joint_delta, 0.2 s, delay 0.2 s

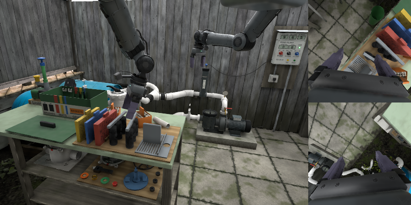R joints 27 2 3 72 1 -99 -4, 582 -279 1158, 0 0 -100, 0 100 0, 94. L joints 2 73 -54 115 -48 -56 5, 225 437 1067, 9 33 -94, 97 -26 0, 94. Torso joints 787. Base. Camera -450 722 1373, 80 -49 -35, -52 -86 2

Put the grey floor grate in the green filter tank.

R501500498499500500501500 L500501500500502501499500 B422504364
